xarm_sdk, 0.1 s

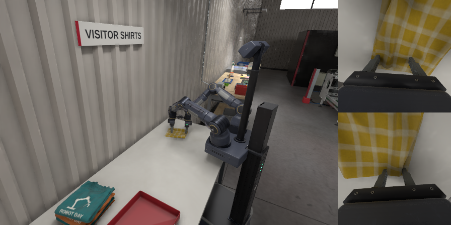R 511 -41 15, 1 -1 -100, 60 -80 2, 42. L 632 41 15, 0 -1 -100, -60 80 -1, 82. Base. Camera -443 1265 889, 62 -68 -39, -72 -69 4
right.set_servo_cartesian([511.1, -40.6, 14.8, 179.1, 0.0, 37.0])
right.set_gripper_position(327)
left.set_servo_cartesian([632.0, 40.8, 15.2, -179.7, -0.3, -143.1])
left.set_gripper_position(633)
base.move(0.0, 0.0, 0.0)

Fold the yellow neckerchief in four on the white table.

right.set_servo_cartesian([511.9, -41.7, 18.7, 178.8, 0.1, 37.0])
right.set_gripper_position(326)
left.set_servo_cartesian([632.1, 40.9, 12.2, -180.0, -0.3, -143.1])
left.set_gripper_position(635)
